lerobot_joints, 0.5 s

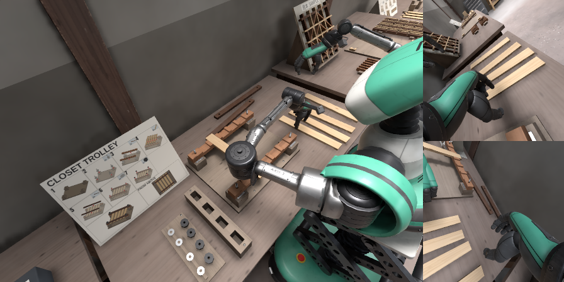R joints 109 86 -73 106 105 -74 -14, 507 -354 214, 0 1 -100, 82 58 0, 50, tips 15 15 124, 21 79 125, 4 79 125, -13 80 121, -27 81 110. L joints 98 19 -82 109 87 -61 -2, 385 -141 99, -1 1 -100, 2 100 1, 35, tips 15 -13 124, 15 -81 125, 6 -44 74, -10 -41 66, -21 -39 59. Torso joints 139. Base. Camera 127 580 758, 54 -41 -73, -69 -72 -10
{"right_j1.pos": 108.9, "right_j2.pos": 86.3, "right_j3.pos": -72.8, "right_j4.pos": 106.3, "right_j5.pos": 105.3, "right_j6.pos": -73.6, "right_j7.pos": -13.6, "right_grip.pos": 52, "right_thumb_x.pos": 15.1, "right_thumb_y.pos": 14.6, "right_thumb_z.pos": 124.4, "right_index_x.pos": 20.8, "right_index_y.pos": 79.4, "right_index_z.pos": 125.3, "right_middle_x.pos": 3.9, "right_middle_y.pos": 79.0, "right_middle_z.pos": 125.2, "right_ring_x.pos": -13.0, "right_ring_y.pos": 80.2, "right_ring_z.pos": 121.2, "right_little_x.pos": -27.2, "right_little_y.pos": 81.4, "right_little_z.pos": 109.5, "left_j1.pos": 98.2, "left_j2.pos": 18.7, "left_j3.pos": -81.6, "left_j4.pos": 108.8, "left_j5.pos": 87.1, "left_j6.pos": -61.3, "left_j7.pos": -2.1, "left_grip.pos": 36, "left_thumb_x.pos": 15.0, "left_thumb_y.pos": -12.8, "left_thumb_z.pos": 124.3, "left_index_x.pos": 15.2, "left_index_y.pos": -81.2, "left_index_z.pos": 125.5, "left_middle_x.pos": 6.3, "left_middle_y.pos": -43.7, "left_middle_z.pos": 73.9, "left_ring_x.pos": -9.8, "left_ring_y.pos": -40.6, "left_ring_z.pos": 66.0, "left_little_x.pos": -21.5, "left_little_y.pos": -38.7, "left_little_z.pos": 59.4, "t1.pos": 139.4, "forward.pos": 0.0, "left.pos": 0.0, "turn_left.pos": 0.0}

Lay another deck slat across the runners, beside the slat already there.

{"right_j1.pos": 108.9, "right_j2.pos": 86.3, "right_j3.pos": -72.8, "right_j4.pos": 106.3, "right_j5.pos": 105.3, "right_j6.pos": -73.6, "right_j7.pos": -13.6, "right_grip.pos": 52, "right_thumb_x.pos": 15.1, "right_thumb_y.pos": 14.7, "right_thumb_z.pos": 124.4, "right_index_x.pos": 20.8, "right_index_y.pos": 79.5, "right_index_z.pos": 125.3, "right_middle_x.pos": 4.0, "right_middle_y.pos": 79.0, "right_middle_z.pos": 125.1, "right_ring_x.pos": -13.0, "right_ring_y.pos": 79.8, "right_ring_z.pos": 121.7, "right_little_x.pos": -27.2, "right_little_y.pos": 81.0, "right_little_z.pos": 109.5, "left_j1.pos": 93.7, "left_j2.pos": 6.8, "left_j3.pos": -87.8, "left_j4.pos": 101.3, "left_j5.pos": 76.7, "left_j6.pos": -55.9, "left_j7.pos": 3.6, "left_grip.pos": 36, "left_thumb_x.pos": 15.2, "left_thumb_y.pos": -12.5, "left_thumb_z.pos": 124.3, "left_index_x.pos": 15.2, "left_index_y.pos": -81.4, "left_index_z.pos": 125.5, "left_middle_x.pos": 6.3, "left_middle_y.pos": -43.1, "left_middle_z.pos": 73.9, "left_ring_x.pos": -9.8, "left_ring_y.pos": -40.6, "left_ring_z.pos": 65.5, "left_little_x.pos": -21.1, "left_little_y.pos": -39.4, "left_little_z.pos": 59.2, "t1.pos": 139.3, "forward.pos": 0.0, "left.pos": 0.0, "turn_left.pos": 0.0}
